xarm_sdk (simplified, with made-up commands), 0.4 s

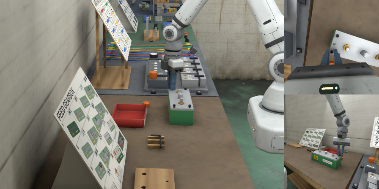R 469 -171 80, 0 0 -100, -46 89 0, 16. Base. Camera 408 1660 672, 9 -94 -33, -99 -10 1
arm.set_servo_cartesian([469.4, -171.2, 79.6, -180.0, 0.0, -152.8])
arm.set_gripper_position(120)
base.move(0.0, 0.0, 0.0)

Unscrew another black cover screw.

arm.set_servo_cartesian([469.9, -171.2, 79.7, -180.0, 0.0, -171.1])
arm.set_gripper_position(0)
base.move(-0.2, 0.0, 0.0)
